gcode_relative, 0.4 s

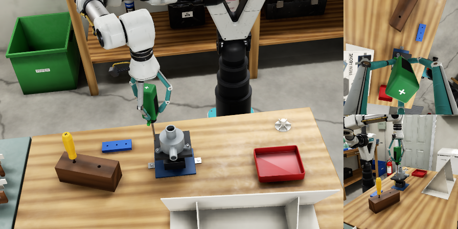R 600 -323 242, 0 0 -100, -95 31 0, 39, tips 0 -22 199, 24 16 199, -23 15 199. Camera 1637 -219 1198, -73 -3 -68, 4 100 -8

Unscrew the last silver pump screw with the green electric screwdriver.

G91 G1 X7.5 Y5.3 Z-4.0 A0.0 B0.0 C0.0 S24.1
